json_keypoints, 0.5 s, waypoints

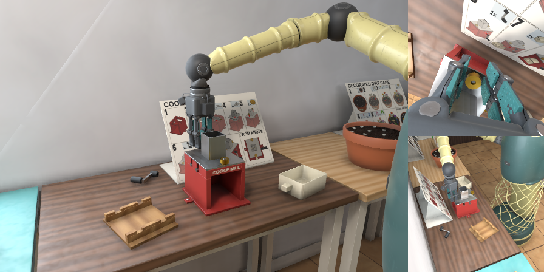R 751 4 160, -1 0 -100, -8 -100 0, 31. Base. Camera 57 620 469, 71 -64 -30, -67 -74 -1
{"arm": {"points": [751.8, 3.5, 280.2, 752.6, 29.5, 160.3, 748.4, -21.6, 160.2]}, "base": [0.0, 0.0, 0.000]}

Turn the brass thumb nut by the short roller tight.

{"arm": {"points": [745.0, 17.8, 279.7, 723.6, 32.8, 159.8, 765.1, 2.6, 159.6]}, "base": [0.1, 0.0, 0.000]}
